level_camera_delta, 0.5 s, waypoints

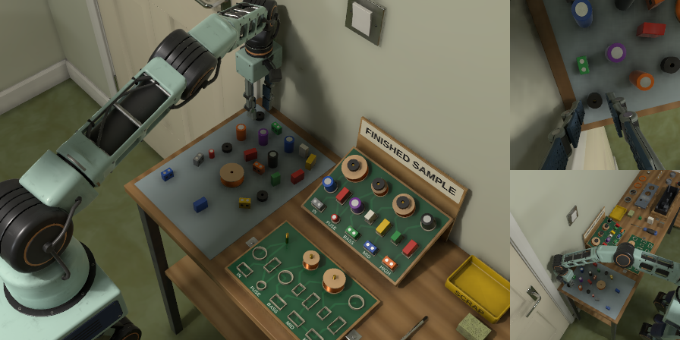R -4 1087 1097, 0 100 0, -74 0 -67, 39. Base. Camera 1131, -1 77 63, 100 1 0

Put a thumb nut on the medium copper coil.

R500518500500500500462 B500500500
